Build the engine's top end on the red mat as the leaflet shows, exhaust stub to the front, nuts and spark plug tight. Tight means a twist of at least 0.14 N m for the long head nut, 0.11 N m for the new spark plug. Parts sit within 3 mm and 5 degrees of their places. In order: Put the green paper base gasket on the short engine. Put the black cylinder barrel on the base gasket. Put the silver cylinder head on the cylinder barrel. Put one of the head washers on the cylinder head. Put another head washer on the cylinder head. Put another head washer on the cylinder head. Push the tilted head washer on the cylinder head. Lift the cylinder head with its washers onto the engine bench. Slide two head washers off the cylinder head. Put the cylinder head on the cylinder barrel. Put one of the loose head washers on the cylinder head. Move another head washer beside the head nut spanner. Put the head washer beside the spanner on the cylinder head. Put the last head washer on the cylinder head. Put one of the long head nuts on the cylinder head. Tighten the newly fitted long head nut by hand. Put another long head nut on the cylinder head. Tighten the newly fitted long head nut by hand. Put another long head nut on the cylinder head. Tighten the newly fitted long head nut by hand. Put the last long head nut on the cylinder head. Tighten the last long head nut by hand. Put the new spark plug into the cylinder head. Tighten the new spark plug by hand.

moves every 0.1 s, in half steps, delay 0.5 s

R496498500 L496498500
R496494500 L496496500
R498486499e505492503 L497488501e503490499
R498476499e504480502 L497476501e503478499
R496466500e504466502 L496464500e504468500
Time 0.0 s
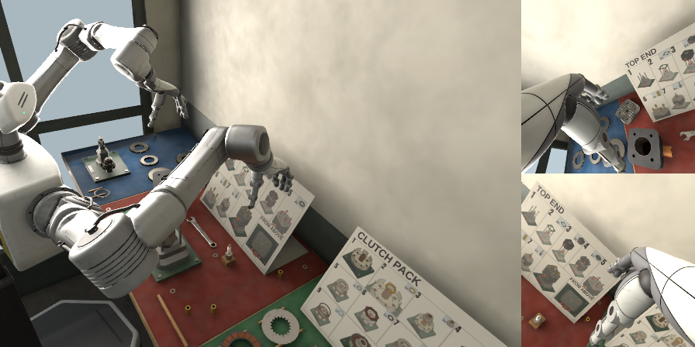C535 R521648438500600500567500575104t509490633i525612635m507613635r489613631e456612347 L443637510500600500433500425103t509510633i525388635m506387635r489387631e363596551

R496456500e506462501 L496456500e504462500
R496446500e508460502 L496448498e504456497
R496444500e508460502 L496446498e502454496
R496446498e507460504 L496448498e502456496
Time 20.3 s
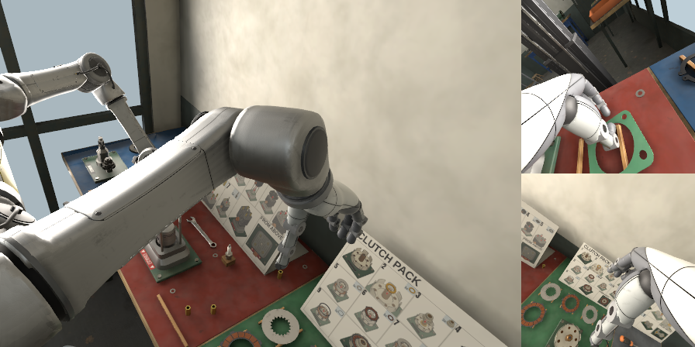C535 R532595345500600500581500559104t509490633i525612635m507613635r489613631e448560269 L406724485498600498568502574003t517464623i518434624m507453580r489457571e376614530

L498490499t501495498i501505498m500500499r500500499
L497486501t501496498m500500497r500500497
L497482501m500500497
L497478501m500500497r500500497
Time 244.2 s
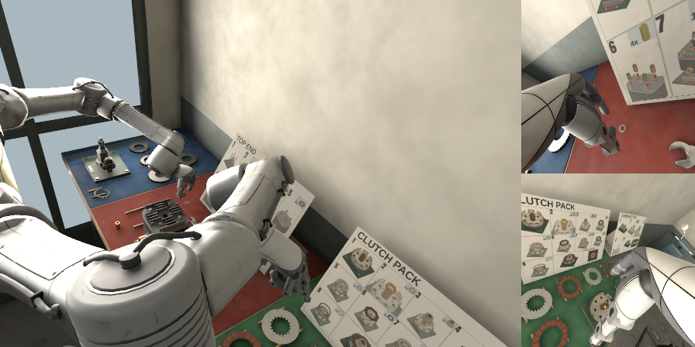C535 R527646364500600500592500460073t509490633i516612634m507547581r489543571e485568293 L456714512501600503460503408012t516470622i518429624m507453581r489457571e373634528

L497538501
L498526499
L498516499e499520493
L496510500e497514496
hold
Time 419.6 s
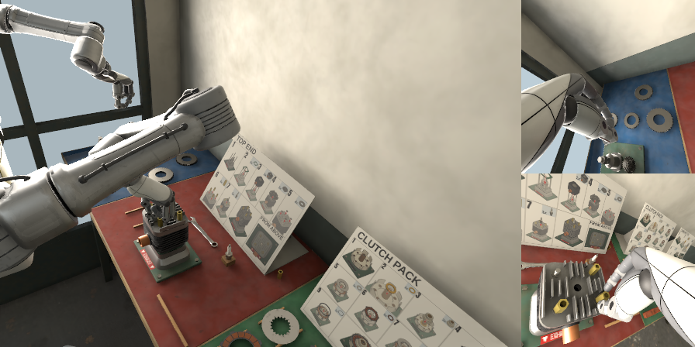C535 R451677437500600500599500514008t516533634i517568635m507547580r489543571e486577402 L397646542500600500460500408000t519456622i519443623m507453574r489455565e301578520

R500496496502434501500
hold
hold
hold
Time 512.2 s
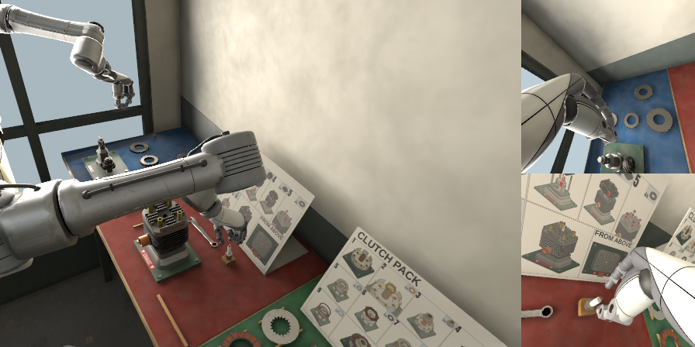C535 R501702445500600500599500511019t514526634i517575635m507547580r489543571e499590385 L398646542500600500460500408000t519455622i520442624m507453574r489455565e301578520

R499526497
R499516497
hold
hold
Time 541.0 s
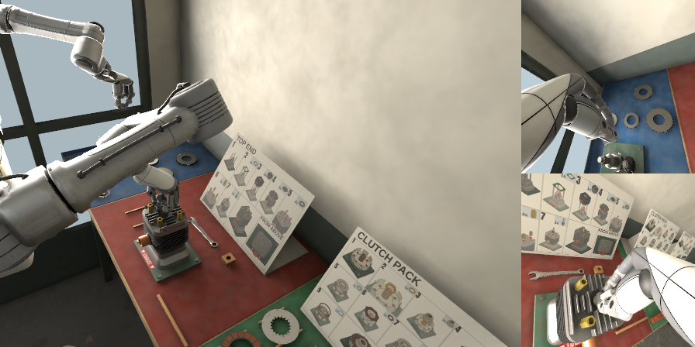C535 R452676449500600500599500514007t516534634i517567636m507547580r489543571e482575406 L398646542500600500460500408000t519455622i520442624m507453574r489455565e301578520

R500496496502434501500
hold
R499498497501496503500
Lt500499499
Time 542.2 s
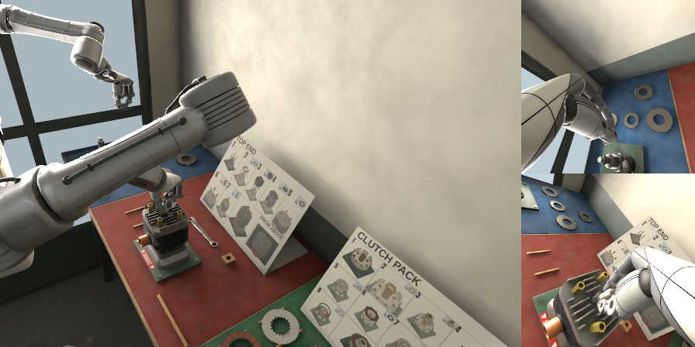C535 R452676449500600500535500594004t516536635i517565636m507547580r489543571e491565385 L398646542500600500460500408000t519456622i520443624m507453574r489455565e301578520

R497500496500524500500t502520493i503482492
R497500496500548500500t502519493m500500497r500500497
R497500496500576500500t502520493i503482493m500500497r500500497
R496500498500596500500t502519494m500500497r500500497e467532575
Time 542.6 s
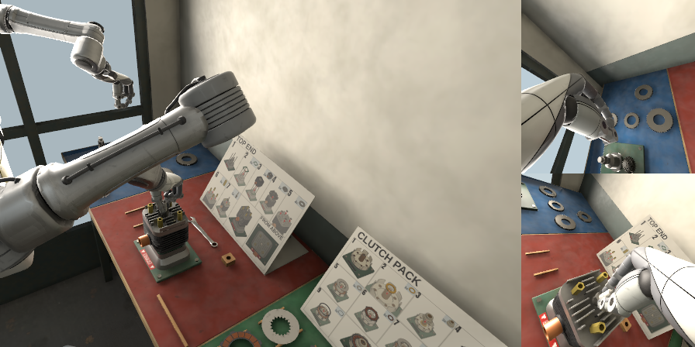C535 R452676449500600500537500593001t516537635i517561637m507547580r489543571e491565385 L398646542500600500460500408000t519456622i520443624m507453574r489455565e301578520

R496500498501606498500t502519494m500500497r500500497
R496500498499608497500t502519493m500500497r500501497
R496500498498608499500t502519493m500500497r500501497
R497500501500610500500t502519493m500500497r500501497
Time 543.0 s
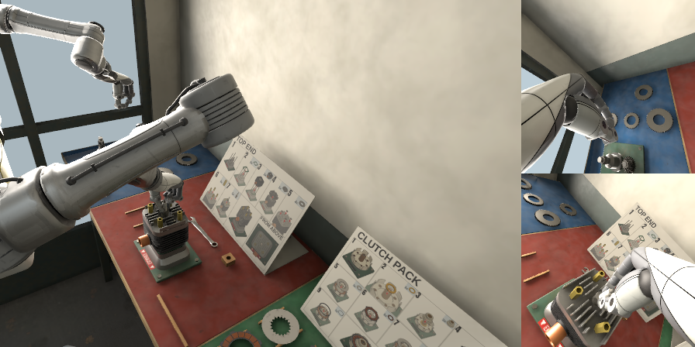C535 R452676449499600500565500576000t517538634i517560636m507547576r489543567e489569392 L398646542500600500460500408000t519456622i520443624m507453574r489455565e301578520

R497500501501610498500t502519494m500500497r500501498e478548543 Lt500498499
R497500501501608498500t502519494m500501497r500501498
R497500501500608500500t502519494r500501499
R500500500500610500500t502518493r500502499e505542507
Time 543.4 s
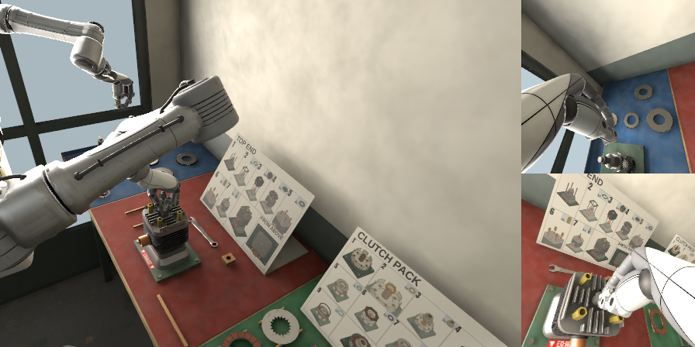C535 R452676449500600500598500520000t517539635i517561636m507548572r489544564e484574403 L397646542500600500460500408000t519456622i520443624m507453574r489455565e301578520

R500500500500610500500t502518493e503524504
R500500500500608500500t501518493e509520496
R502500501502608501500t501518493
R502500501502610501500t501518493
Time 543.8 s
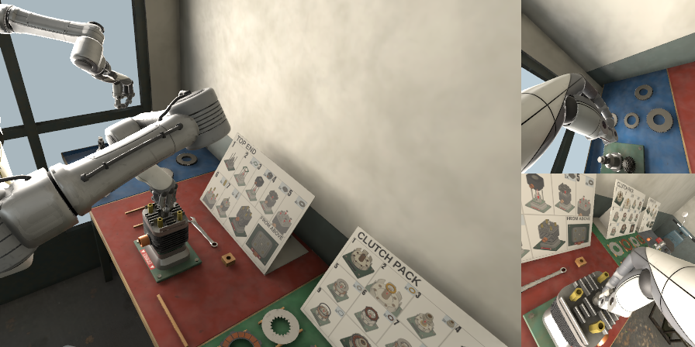C535 R451676449501600500578500438000t517539635i517561636m507549568r489545561e480586411 L397646542500600500460500408000t519456622i520443624m507453574r489455565e301578520

R503500499502610501500t501518494
R503500499502610501500t501518494 Lt500498499
R503500499502610501500t501518494
R503500499502610501500t501518493
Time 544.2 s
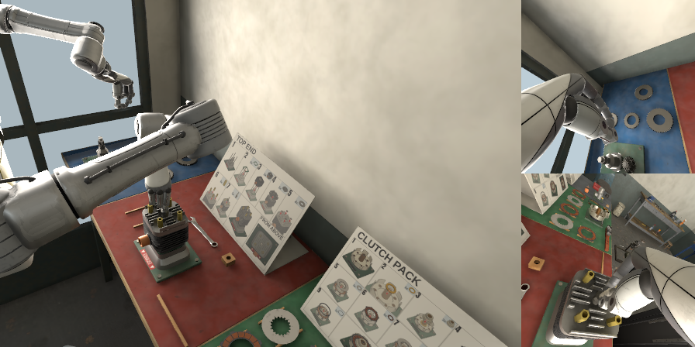C535 R451676449501600499522499402000t517539634i517561636m507549568r489547560e481589411 L397646542500600500460500408000t519456622i520443624m507453574r489455565e301578520

R501500498502610501500t501518493i504480492
R502500496502608501500t501518493
R504500497502608501500t501518494
R502500496502610501500t501518493i501481492
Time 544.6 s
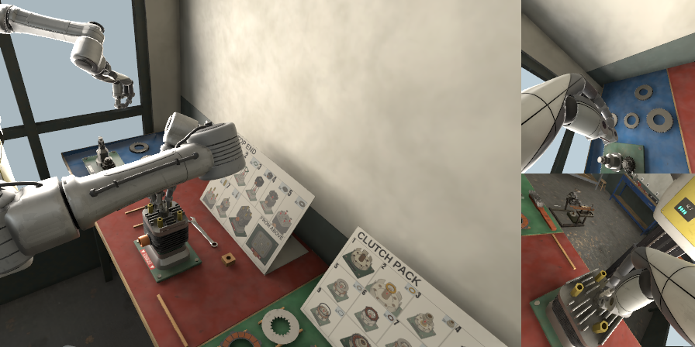C535 R451676449501600499439500421000t517539634i517561636m507549568r489547560e492597399 L398646542500600500460500408000t519456622i520443624m507453574r489455565e301578520

R503500495502610501500t502519494
R503500495502610501500t502519494i500482493
R502500496503610499500t502519493
R500502496503602499500t502519493
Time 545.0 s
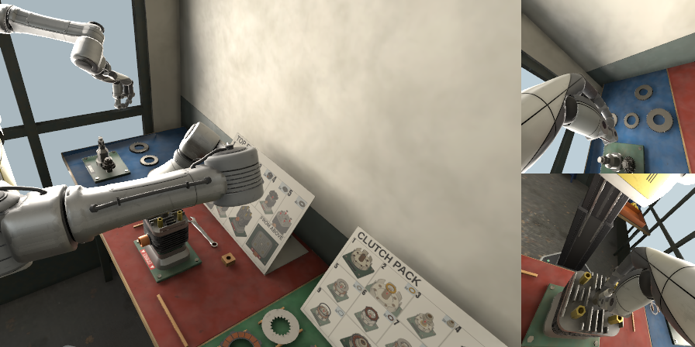C535 R451676450501600499401501486000t517539634i521560636m507549568r489547560e502598382 L398646542500600500460500408000t519456622i520443624m507453574r489455565e301578520

R500500496504566502500t502519493
Rt502519493
R500500496502506501500t502519493
Rt502520493i503483493
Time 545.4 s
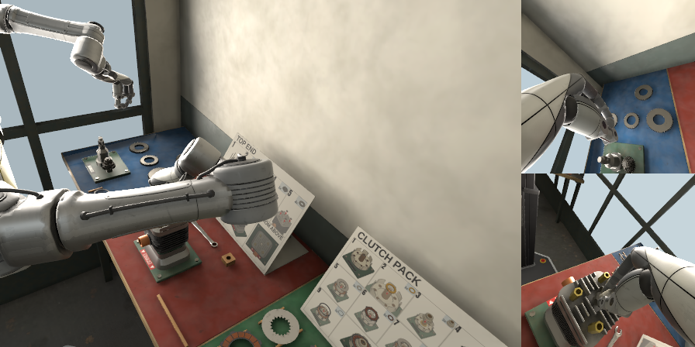C535 R452676450501600498420502560000t516538635i517560636m507549568r489547560e505589368 L398646542500600500460500408000t519456622i520443624m507453574r489455565e301578520

Rt502519493
Rt501514495i502486495
R499500497500498500500t501505499i501495499
R499500497500494500500t500499500i500501500
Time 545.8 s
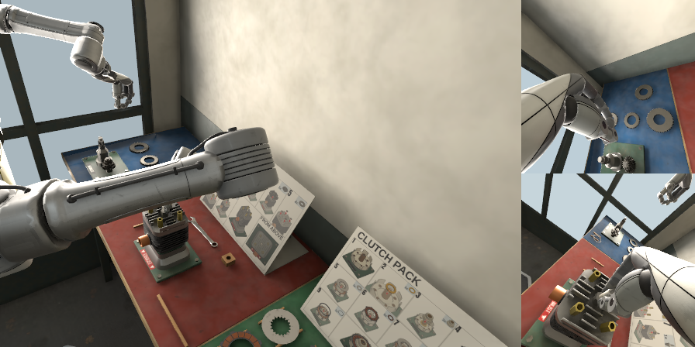C535 R452676449500600500441500581000t516538635i517560636m507549568r489547560e503579368 L398646542500600500460500408000t519456622i520443624m507453574r489455565e301578520

R499500497500476500500
R500500496498452499500i500501500
R500500496500424500500t500500499i500501500
R499502497500402500500t500498500i500503500
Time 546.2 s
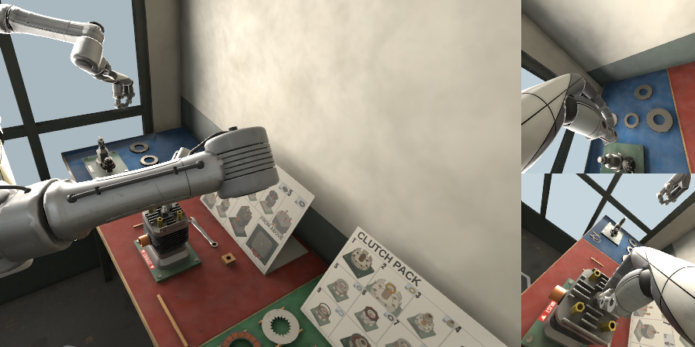C535 R452676449500600500440500580001t516538635i517560636m507549568r489547560e503579368 L398646542500600500460500408000t519456622i520443624m507453574r489455565e301578520

R499500497500392500500t499495500i499506499m500499503r500499503
R498500499500390500500t499497500m500498505r500497506
R496500498497392501500t500499500i499505499m500499508r500497507
R496498498498392499500t500501500i500501500m500500505r500498507
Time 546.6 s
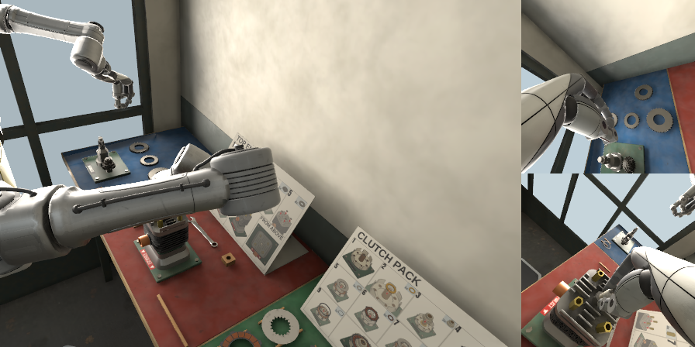C535 R452676449500600500418501558003t516537634i517563636m507549568r489547560e506590367 L398646542500600500460500408000t519456622i520443624m507453574r489455565e301578520

R496496498498390499500i500499500m500500503r500499505
R499496497499390497500i500497500m500500502
R499498497499390497500i500498500m500500502
R499498497499390497500m500500502r500500501e442472580
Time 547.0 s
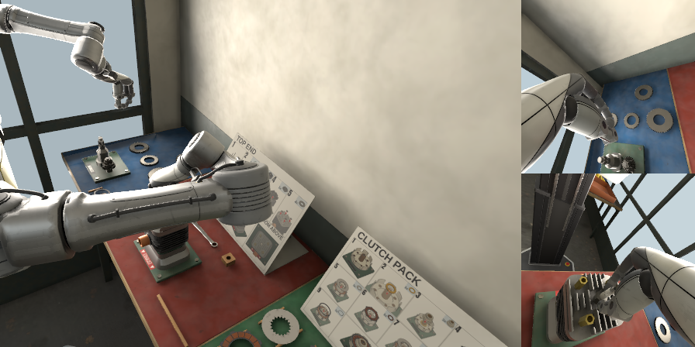C535 R452677449500600501400500494008t516533634i516568635m507547572r489545564e504599376 L398646542500600500460500408000t519456622i520443624m507453574r489455565e301578520

R497498496499390497500m500500502
R498496495499392497500m499500502 Lt500497500
R500496496499392497500m499500502
R502498496500390496500
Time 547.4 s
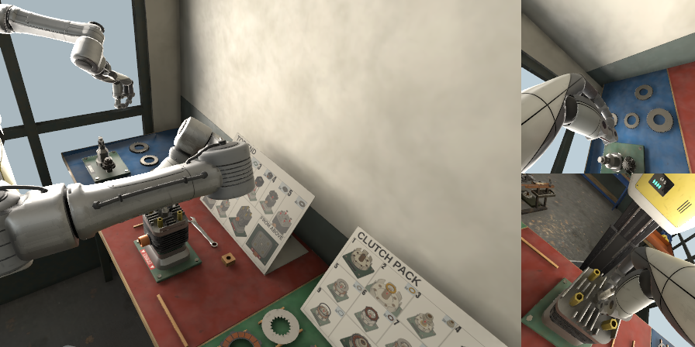C535 R452677449499600501441500419007t516534634i516568635m507547577r489543571e494600398 L398646542500600500460500408000t519456622i520443624m507453574r489455565e301578520

R500498496500390496500 Lt500498499
R499498497499390497500
R499496497499390497500
R502496496501390498500e492448494
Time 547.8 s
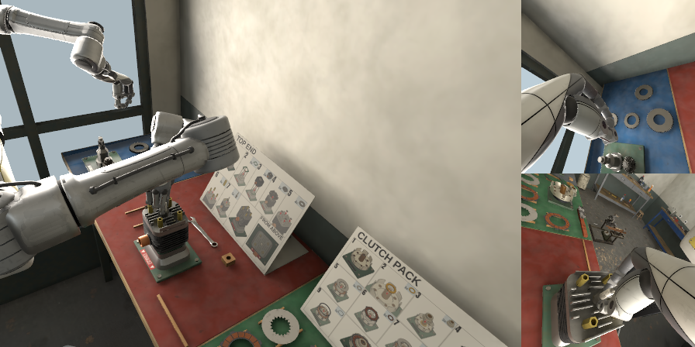C535 R451677449499600500514501401007t516534634i517568636m507547579r489543571e485593409 L397646542500600500460500408000t519455622i520442624m507453574r489455565e301578520

R502498496501392498500
R502498496500392500500
R499498497500392500500
R499496497502390501500
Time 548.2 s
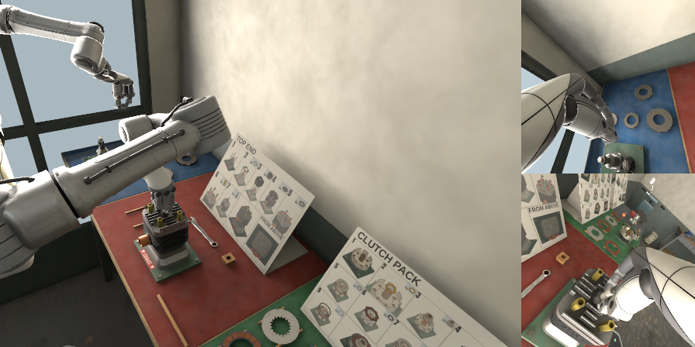C535 R451677449500600500580500440007t516534634i517568636m506547580r489543571e480585411 L398646542500600500460500408000t519455622i520442624m507453574r489455565e301578520

R500496496502392501500e531458437
R500496496502392501500
R499496497502392501500
R502496496502398501500e534470421
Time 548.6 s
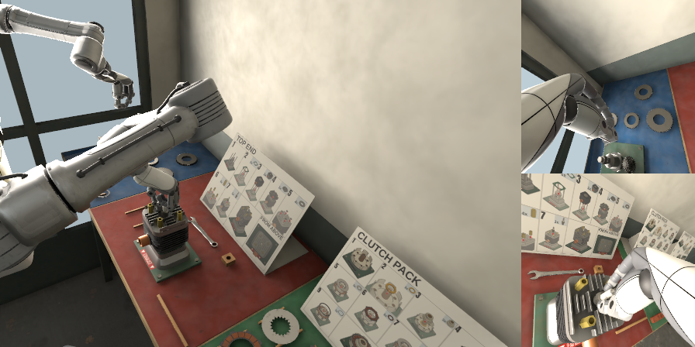C535 R452677449500600499600500504007t516534634i517568636m506547580r489543571e481577408 L398646542500600500460500408000t519455622i520442624m507453574r489455565e301578520

R502498496502434501500
hold
hold
R499498497
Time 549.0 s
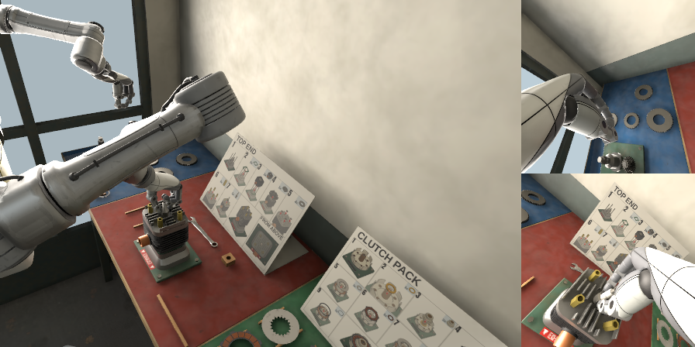C535 R452677449500600499561500580007t516534634i517568636m506547580r489543571e489568392 L398646542500600500460500408000t519455622i520442624m507453574r489455565e301578520

Rt500502500i500498500
R500498496t501505500i501495500
Rt501505500i501495500
R499498497500502500500t501505500i501494500
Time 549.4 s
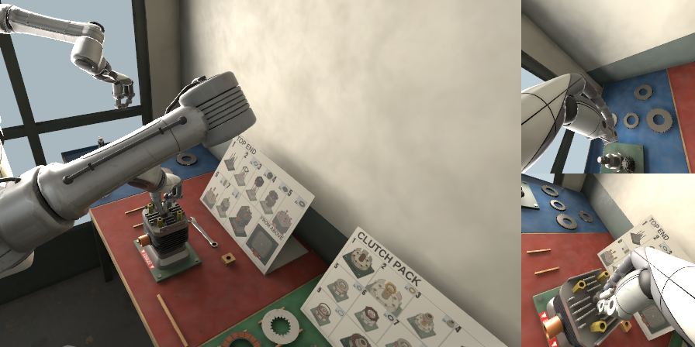C535 R452677449500600500535500594007t516534634i517568636m506547580r489543571e491565386 L398646542500600500460500408000t519455622i520442624m507453574r489455565e301578520

R499500497500504500500t501505500i500494500
Rt500501500
R499500497500506500500t501508497i501493497r500500499
R499500497500524500500t501515495i502487495m501500497r500500497
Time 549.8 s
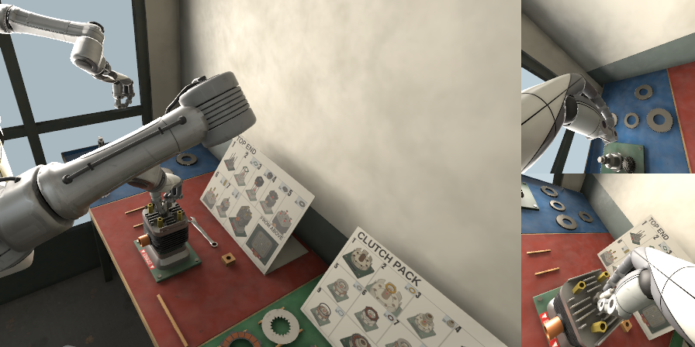C535 R452677449500600500535500594002t516537635i517564636m506547580r489543571e491565386 L398646542500600500460500408000t519455622i520442624m507453574r489455565e301578520

R497500496500548500500t502520492i503483492
R497500496500572500500t502519493i503483493m500500496r500500497e477524558
R497500496500592500500t502519493i503483493m500500497r500500497
R496500498501600498500t502519494m500500497r500500497
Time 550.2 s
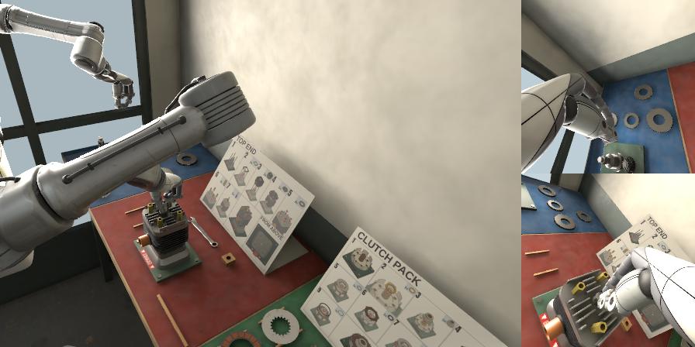C535 R452676449500600500537500593001t516537635i517562637m506547580r489543571e491565386 L397646542500600500460500408000t519455622i520442624m507453574r489455565e301578520

R496500498499602497500t502519494m500500497r500500497
R498500499498602499500t502519494m500500497r500501497e466538561
R498500499500602500500t501519493m500500497r500501497
R498500499501600498500t501519493m500500497r500501497
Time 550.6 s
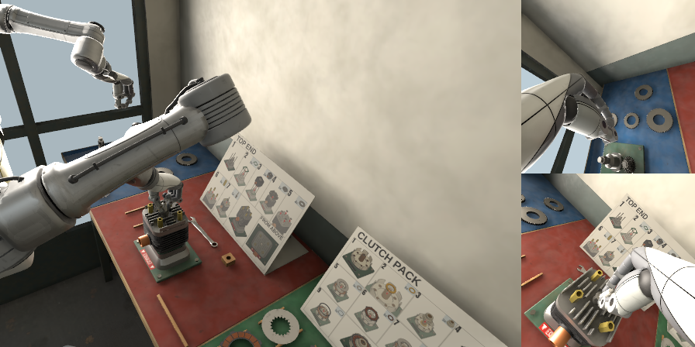C535 R452677449499600500576500565000t517539634i517561635m507547576r489543567e487570396 L398646542500600500460500408000t519455622i520442624m507453574r489455565e301578520

R498500499500600500500t501519493m500500497r500501498
R498500499500602500500t501518493m500500497
R498500499500602500500t501518493m500501498r500502499
R498500499500600500500t501518493m500501498
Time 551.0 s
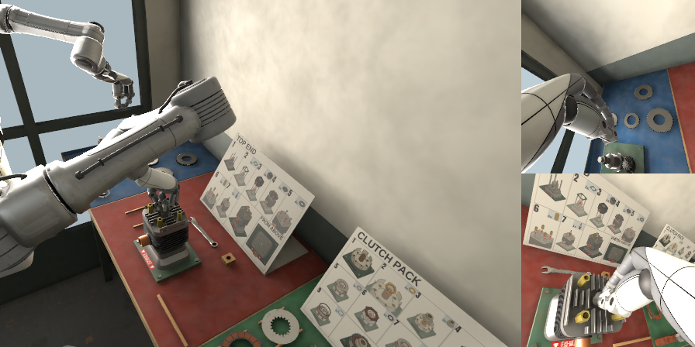C535 R452677449500600500600500498000t517539635i517561635m507547572r489544563e481577407 L398646542500600500460500408000t519455622i520442624m507453574r489455565e301578520

R500500500500594500500t501518494i503482493
R500500500500562500500t501518494
Rt501518494
Rt501518494
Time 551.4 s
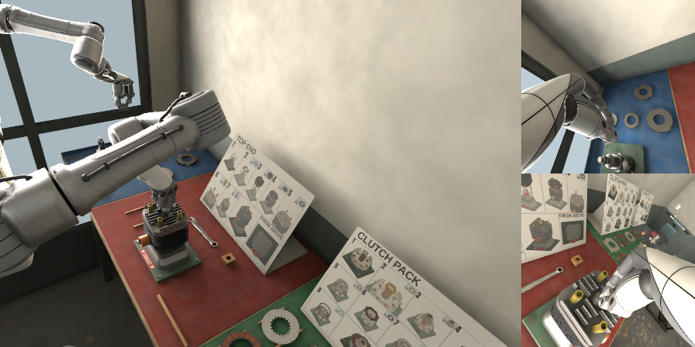C535 R452677449500600500579500439000t517539634i517562635m507547569r489545561e480584411 L398646542500600500460500408000t519455622i520442624m507453574r489455565e301578520

Rt501518494
Rt501514495i503486495 Lt500499499
Rt500505499i501495499
R501500498502496501500t500499500i500501500
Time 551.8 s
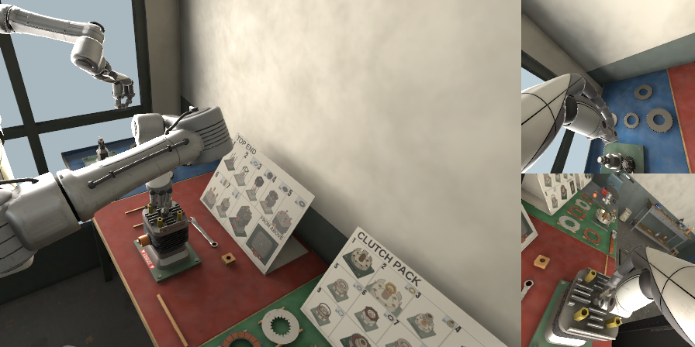C535 R451677449501600499537499407000t517539634i517562636m507548568r489547561e482592411 L398646542500600500460500408000t519455622i520442624m507453574r489455565e301578520

R501500498500476500500
R501500498500454500500t500499500
R499500497500434500500t500499500i500501500 Lt500498499
R500500496502424501500t500497500i500502500
R500500496502418501500t499495499i499504499e488462501
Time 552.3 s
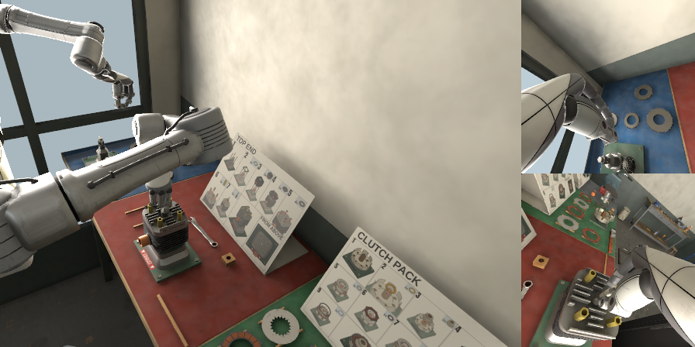C535 R451677449500600500538499407001t517539635i517563636m507548568r489547561e483592411 L398646542500600500460500408000t519456622i520443624m507453574r489455565e301578520

R500500496500418500500t499497499i499504499
R500496496501420498500t500498500
R500496496501426498500i500501500m500499503r500499503
R500496496500452500500i500499500m500499505r500498506
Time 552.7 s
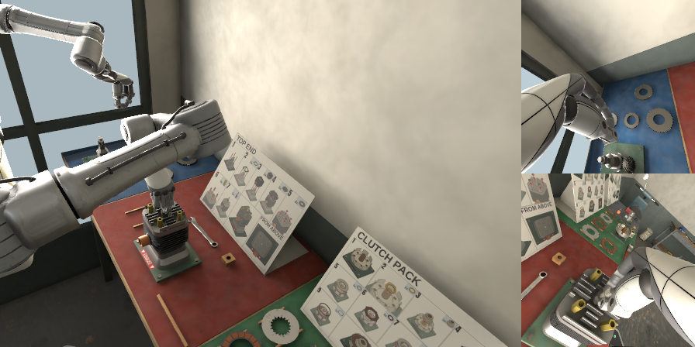C535 R451677449500600499568499427003t516537635i517564636m507548568r489547561e481589412 L397646542500600500460500408000t519456622i520443624m507453574r489455565e301578520

Rm500497506r500497507
Rt500501500m500500507r500498507
hold
R499500497t500502500m499501506r500500503
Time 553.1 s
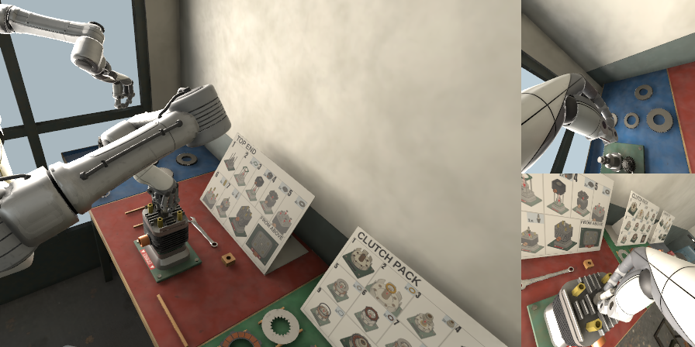C535 R452677449501600500598499482009t516533634i516569635m507548568r489546561e481580409 L398646542500600500460500408000t519456622i520443624m507453574r489455565e301578520

Rt501505500i500497500
R499500497 Lt500498500
R499498497500502500500t501505500i500496500
Rt501505500i501496500
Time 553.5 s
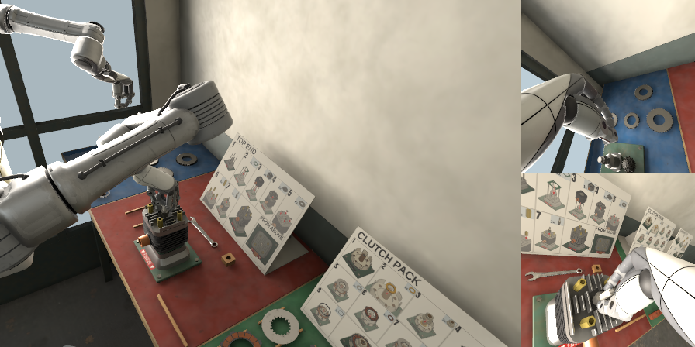C535 R452677449500600500600500490007t516534634i517568635m507547576r489543570e481578408 L398646542500600500460500408000t519456622i520443624m507453574r489455565e301578520

R499500497500504500500t501505500
R499500497502506501500t500502499i500499500
R499504497503516499500t502517494i502486495m500500499r500500499
R501506498501530498500t504531485i505471486m500500497r500500497
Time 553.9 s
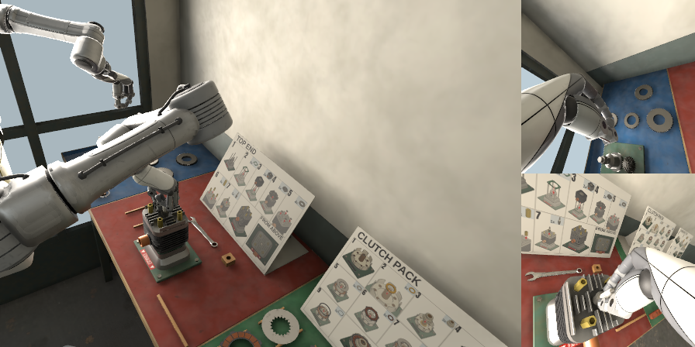C535 R452677449500600500599500490002t516538635i517565635m506547580r489543571e481579409 L398646542500600500460500408000t519456622i520443624m507453574r489455565e301578520

R499508497500538500500t506542477i508461477m500500496
R499510497500540500500t506541477i508463478r500500497
R501512498500540500500t505540478m500500497r500500497
R501514498499538502500t506540478m500500497r500500497
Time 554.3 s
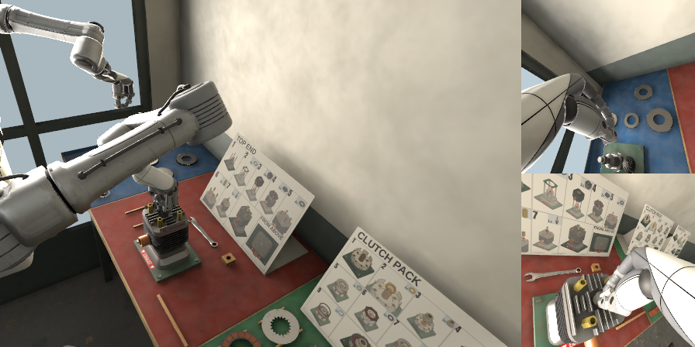C535 R451677449500600500599500486000t517539635i517564636m506547580r489543571e481579409 L398646542500600500460500408000t519456622i520443624m507453574r489455565e301578520

R501516498501524503500t505540478m500500497r500500497
R501516498501510503500t505540478m500500497r500501497
Rt505540478m500500497r500501497
Rt505540478m500500497r500501497 Lt500497499
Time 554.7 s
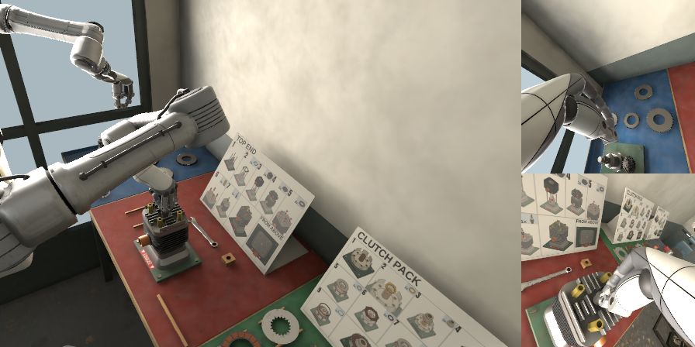C535 R451677449502600500591499458000t517541634i517562635m506547576r489543567e480583411 L397646542500600500460500408000t519456622i520443624m507453574r489455565e301578520

R501516498501504503500t505540478m500500497r500501498
R501516498501520503500t505540478m500500497
R501516498501538503500t505540478m500501498r500502499
R499516497501550503500t505540478m500501498
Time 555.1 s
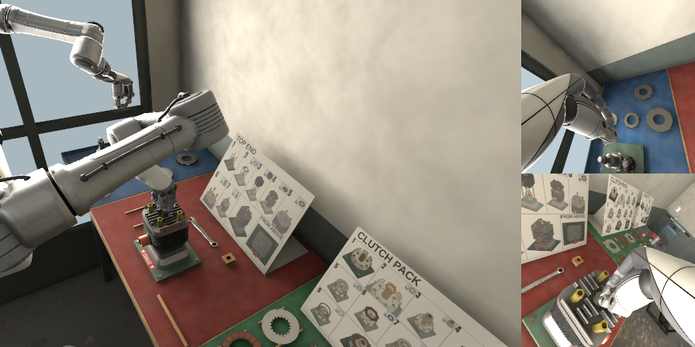C535 R451677449501600500585499448000t517541634i517562635m507547573r489544563e480585412 L397646542500600500460500408000t519456622i520443624m507453574r489455565e301578520

R499516497502552501500t505540478
R499516497502552501500t505540478
R499514497501552503500t505540478 Lt500498499
R499514497501552503500t505540478
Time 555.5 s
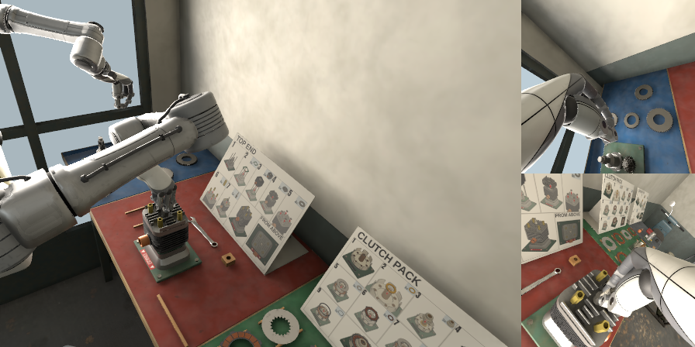C535 R451677449501600500577499437000t517541634i517562635m507548569r489546561e480587412 L397646542500600500460500408000t519455622i520442624m507453574r489455565e301578520

R500514496502552501500t505540478
R500514496502552501500t505540478
R499514497502552501500t505540478
R499514497504552502500t505540478
